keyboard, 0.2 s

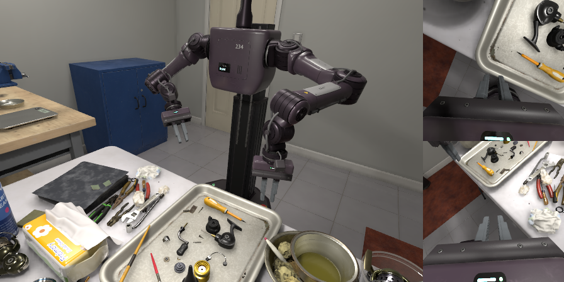R -92 405 856, 34 71 -61, -93 14 -35, 17. L 192 459 590, -2 100 -10, -98 0 19, 18. Camera 526, 2 43 90, 100 -5 0

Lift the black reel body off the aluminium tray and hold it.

R> d26 f6 s39 k4 q5 l1 L> a31 f1 s23 k1 q2
